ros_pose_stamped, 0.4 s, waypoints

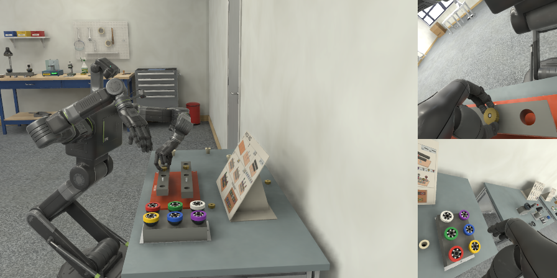R 474 -432 321, 0 0 -100, 88 -47 0, 96, tips 15 -12 123, 21 106 124, 4 106 125, -13 107 122, -28 104 102. L 398 -41 92, 0 -1 -100, 68 73 -1, 22, tips 17 -27 124, 24 -65 125, 6 -64 125, -10 -43 56, -22 -42 51. Base. Camera 1093 -1653 706, -27 93 -26, 96 28 -1
right_pose: {position: {x: 0.4737, y: -0.4315, z: 0.3209}, orientation: {x: -0.858, y: -0.514, z: 0.000, w: 0.003}}
right_gripper: {position: 0.0960}
right_thumb: {thumb_x: 0.0150, thumb_y: -0.0120, thumb_z: 0.1231}
right_index: {index_x: 0.0211, index_y: 0.1056, index_z: 0.1242}
right_middle: {middle_x: 0.0040, middle_y: 0.1063, middle_z: 0.1253}
right_ring: {ring_x: -0.0125, ring_y: 0.1067, ring_z: 0.1216}
right_little: {little_x: -0.0281, little_y: 0.1044, little_z: 0.1022}
left_pose: {position: {x: 0.3976, y: -0.0405, z: 0.0922}, orientation: {x: 0.365, y: 0.931, z: -0.003, w: 0.001}}
left_gripper: {position: 0.0224}
left_thumb: {thumb_x: 0.0166, thumb_y: -0.0270, thumb_z: 0.1243}
left_index: {index_x: 0.0240, index_y: -0.0650, index_z: 0.1248}
left_middle: {middle_x: 0.0056, middle_y: -0.0639, middle_z: 0.1249}
left_ring: {ring_x: -0.0097, ring_y: -0.0432, ring_z: 0.0557}
left_little: {little_x: -0.0221, little_y: -0.0422, little_z: 0.0513}
base: {forward: 0.0000, left: 0.0000, turn_left: 0.000}

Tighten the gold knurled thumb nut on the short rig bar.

right_pose: {position: {x: 0.4733, y: -0.4308, z: 0.3213}, orientation: {x: -0.858, y: -0.514, z: 0.000, w: 0.002}}
left_pose: {position: {x: 0.3959, y: -0.0403, z: 0.0924}, orientation: {x: 0.037, y: 0.999, z: 0.002, w: -0.001}}
left_gripper: {position: 0.0284}
left_thumb: {thumb_x: 0.0159, thumb_y: -0.0251, thumb_z: 0.1236}
left_index: {index_x: 0.0239, index_y: -0.0689, index_z: 0.1248}
left_middle: {middle_x: 0.0057, middle_y: -0.0688, middle_z: 0.1247}
left_ring: {ring_x: -0.0098, ring_y: -0.0435, ring_z: 0.0555}
left_little: {little_x: -0.0218, little_y: -0.0422, little_z: 0.0513}
